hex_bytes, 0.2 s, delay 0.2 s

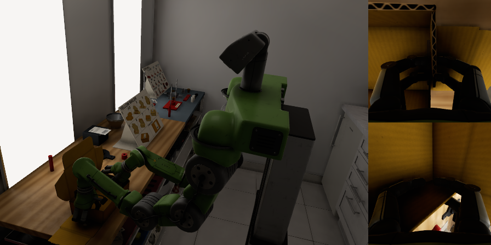R -298 819 1086, -64 74 19, -71 -67 22, 12, tips 18 -14 131, 18 14 131, -18 14 130, -18 -13 130. L -323 850 870, 0 100 0, -29 0 -96, 5, tips 18 13 127, 18 -8 125, -18 -8 126, -18 9 126. Base. Camera 848, 3 40 92, 100 -8 0

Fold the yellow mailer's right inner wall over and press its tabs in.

800800800800800800E7280080080080080080080080080080080080080A80F62F8097FA7DED858008308058007CB8188007B981780084380D800800800
